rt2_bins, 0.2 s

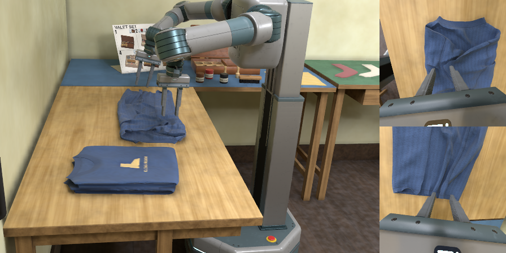R 500 -352 59, 21 0 -98, 98 -1 21, 46. L 411 114 69, 5 -1 -100, 99 11 5, 46. Base. Camera 638 1857 710, -17 -91 -37, -99 16 5

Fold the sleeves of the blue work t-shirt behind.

0 128 132 136 128 134 128 164 129 132 135 129 131 127 163 128 128 128
